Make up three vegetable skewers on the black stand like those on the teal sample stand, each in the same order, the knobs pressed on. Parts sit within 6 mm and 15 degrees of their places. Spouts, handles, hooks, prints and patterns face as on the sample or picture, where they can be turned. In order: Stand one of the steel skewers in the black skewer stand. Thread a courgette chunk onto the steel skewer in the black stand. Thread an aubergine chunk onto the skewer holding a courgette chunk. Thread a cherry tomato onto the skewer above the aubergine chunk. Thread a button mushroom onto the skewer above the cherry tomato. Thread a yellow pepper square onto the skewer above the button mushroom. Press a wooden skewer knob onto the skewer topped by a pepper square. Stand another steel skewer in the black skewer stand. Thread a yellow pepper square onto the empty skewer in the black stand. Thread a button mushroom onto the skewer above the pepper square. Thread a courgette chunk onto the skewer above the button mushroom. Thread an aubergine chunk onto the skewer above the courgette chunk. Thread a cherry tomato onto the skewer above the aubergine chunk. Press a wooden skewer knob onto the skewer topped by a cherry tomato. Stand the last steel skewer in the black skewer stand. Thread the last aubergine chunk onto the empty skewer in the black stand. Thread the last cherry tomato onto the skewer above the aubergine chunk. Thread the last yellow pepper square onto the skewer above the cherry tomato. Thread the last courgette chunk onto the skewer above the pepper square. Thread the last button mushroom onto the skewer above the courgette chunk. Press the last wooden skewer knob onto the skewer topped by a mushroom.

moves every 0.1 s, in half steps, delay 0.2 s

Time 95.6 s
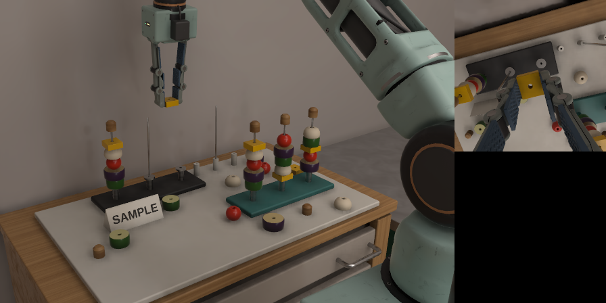C522 R466570508494599508580500560029e522496431

R468484483
R484494491
R495498497
hold
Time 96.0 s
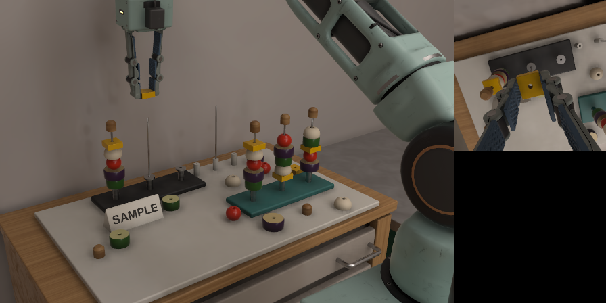C522 R457565503494599508580500560029e517498429

hold
R505512496
R509524491
R509530491
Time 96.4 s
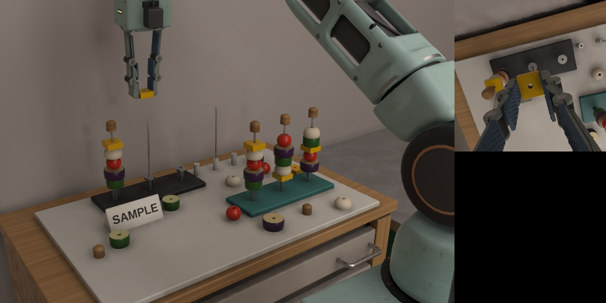C522 R457565503493599508580500560029e517498429

R507530492
R503528495
R502524496
R500522500
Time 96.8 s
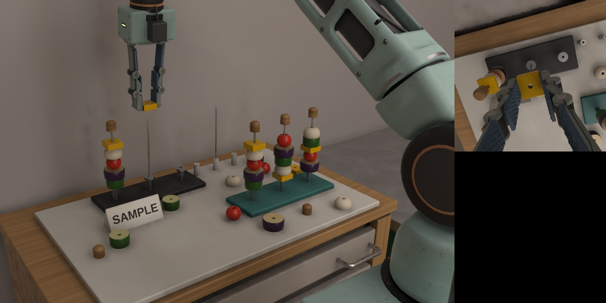C522 R458571501493599508580500560029e518495427

R500522500
R498530499
R497540501
R496562500
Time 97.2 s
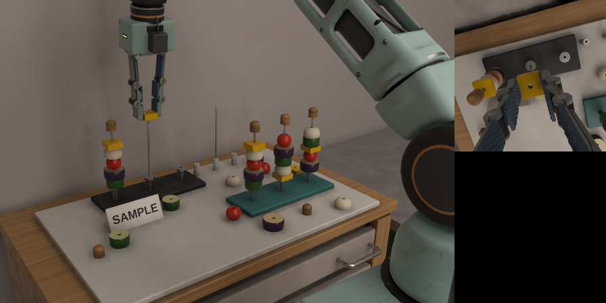C522 R458576501493599508580500560029e518495427

R495582502
R496592500
R498594499
R501592498
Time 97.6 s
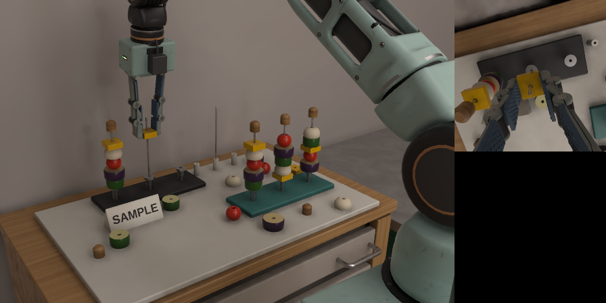C522 R457588501493599508580500560029e517498429

R501592498
R500574500
R501552498
R501530498
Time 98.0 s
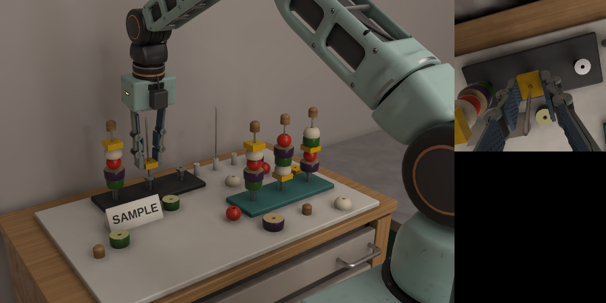C522 R457605501493599508580501560029e515503431

hold
hold
R500506500
R500504500498500499514
R500502500
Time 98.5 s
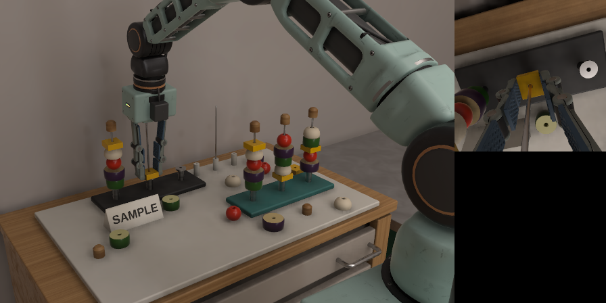C522 R457609501493599508580501560029e514505432

R500498500
R500480500
R500460500
R500436500
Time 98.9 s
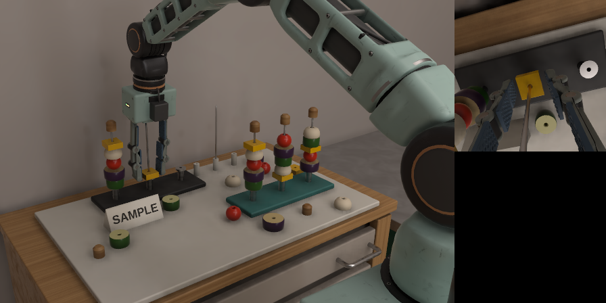C522 R457609501494600507580501560043e514505433

R501416498
R502398501
R506394501500502500506
R516398504500506500500
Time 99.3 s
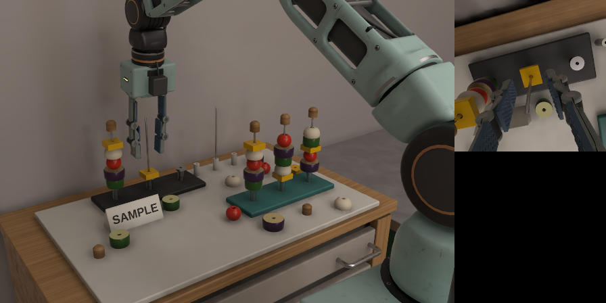C522 R458593501493599508580501560043e516500430

R528406506500510500500
R544438511502514501500
R559474517502520501500
R579508523502526501500
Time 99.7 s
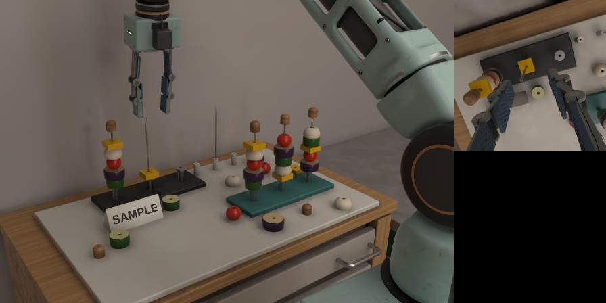C522 R462572502493599509583501556049e520494427

R591528525504532502500
R596540525504534500500
R594546524504532500500
R586560522504528500500
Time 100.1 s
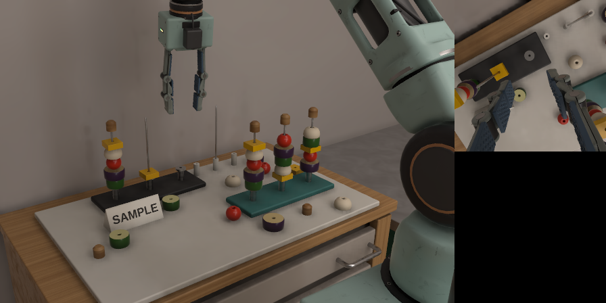C522 R479574506494599513593501537049e527487424

R576574519502526501500
R559588517502520501500
R543596512503516499500
R528596506501510498500
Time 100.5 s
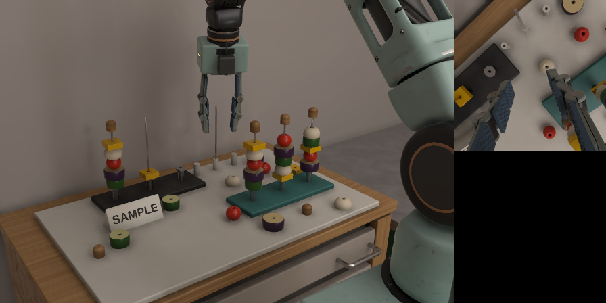C522 R497588511496599516598501518049e532485425

R516588504501506498500
R508566502
R503542499
R500518500
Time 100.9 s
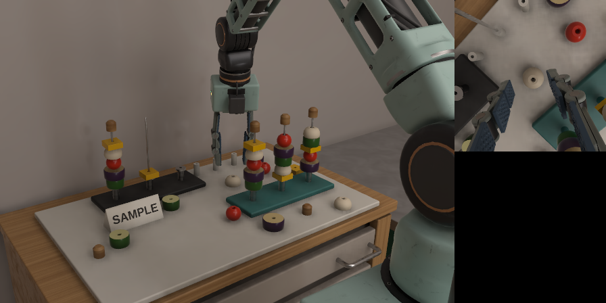C522 R503608512498599517599500511049e530491431

R500506500
hold
hold
R500502500
R500506500
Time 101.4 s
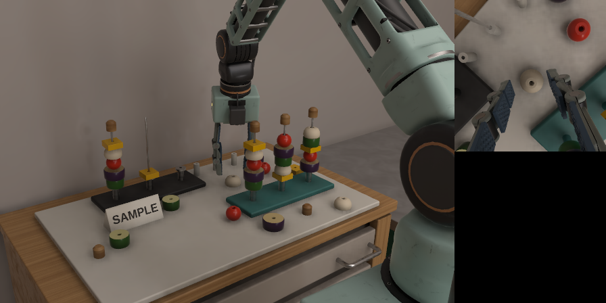C522 R503612512498599517599500511049e529493433

R499510497
R500512496
R499512497
R500512500
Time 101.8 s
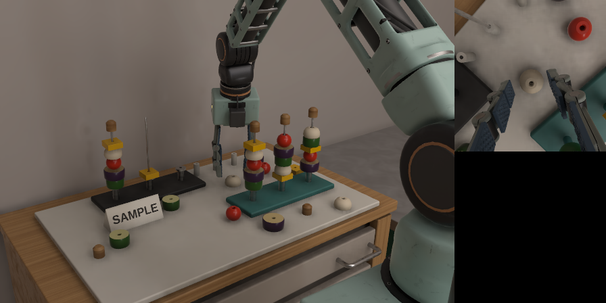C522 R503614512498599517599500511049e529493433

R500512500
R501512498
R501512498
R500512500
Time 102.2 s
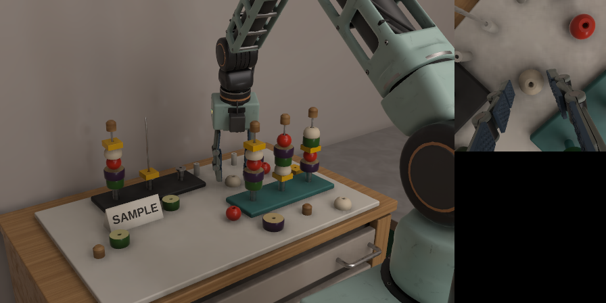C522 R503616512498599517599500511049e529494434

R500512500
R500508500
hold
hold
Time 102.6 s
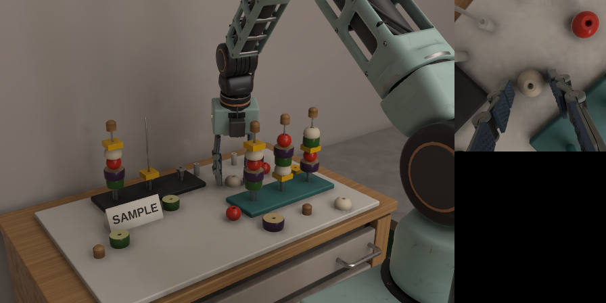C522 R503619512498599517599500511049e528496435

R500500500500500500489
hold
hold
hold
hold
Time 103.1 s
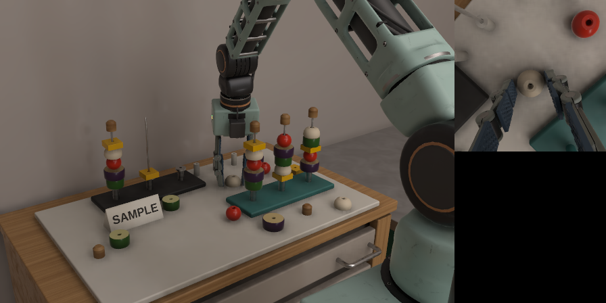C522 R503619512498599517599500511038e528496435

hold
hold
hold
R500500500500500500497
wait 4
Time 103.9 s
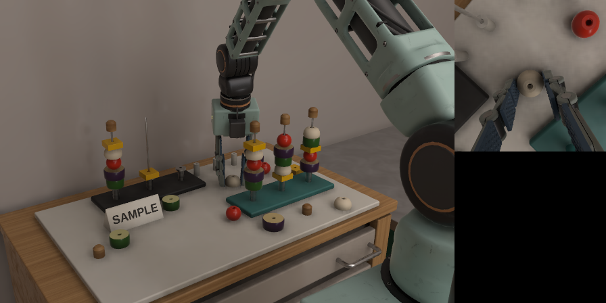C522 R503619512498599517599500511036e528496435

hold
R497484501500498500500
R492468498502494501500
R476450494502484501500
R460442489500474500500
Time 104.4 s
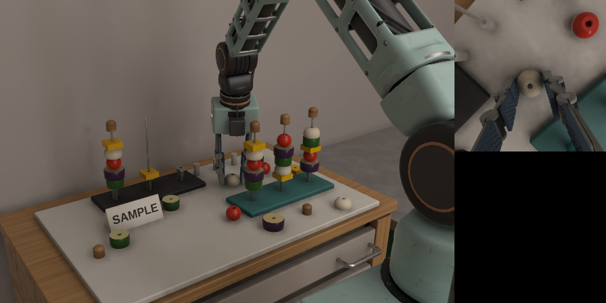C522 R502617512498599517599500512036e528495434

R447430489500466500500
R443428487498464499500
R441426486500462500500
R441428486500462500500
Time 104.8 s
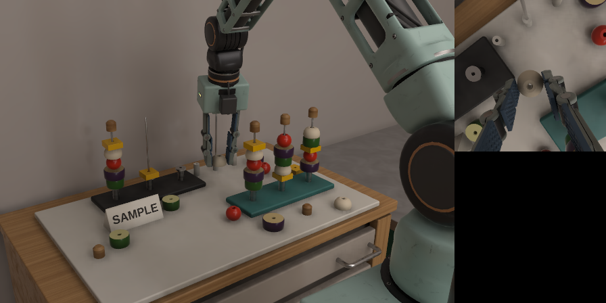C522 R493604509494598517595500532036e530490430

R443428487500462500500
R442428489500462500500
R441430488500462500500
R443432487498462499500
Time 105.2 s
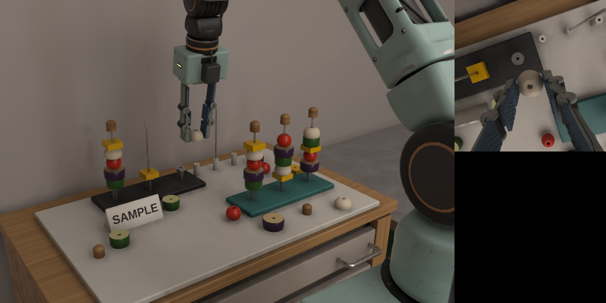C522 R481588507490598515582500557036e531487427

R443434487498462499500
R443438487499464502500
R441440486499464502500
R445448488500464500500
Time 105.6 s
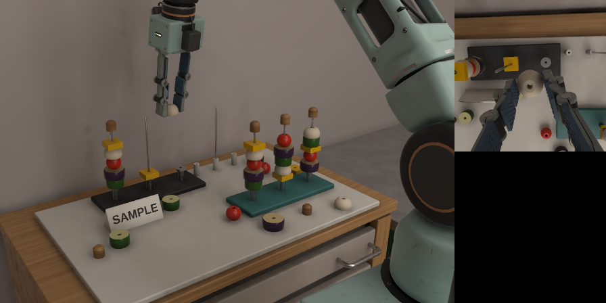C522 R468573504487599511562500578036e529487427

R457474490500472500500
R473494494500482500500
R486500497
hold
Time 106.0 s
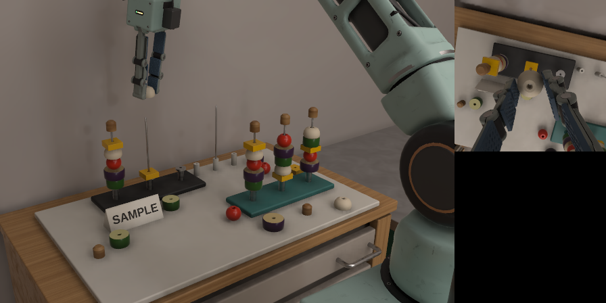C522 R458564502485599507542500591036e525492429

hold
hold
R503514499
R505526498
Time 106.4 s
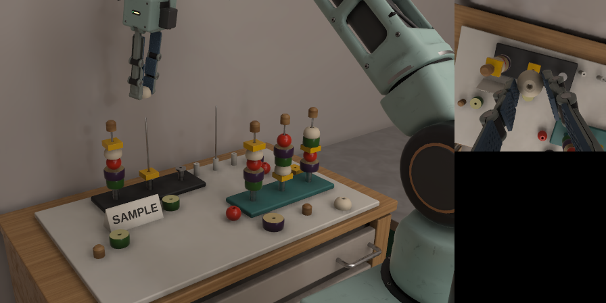C522 R457564501484599507541500591036e524493429

R506532497
R504532497
R504528497
R503524499
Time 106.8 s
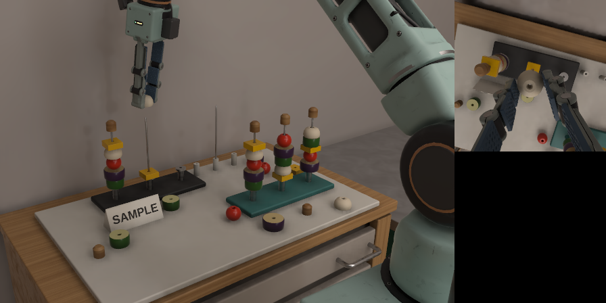C522 R458569501484599507541500591036e525492429

R500518500
R500514500
R500510500
R500508500
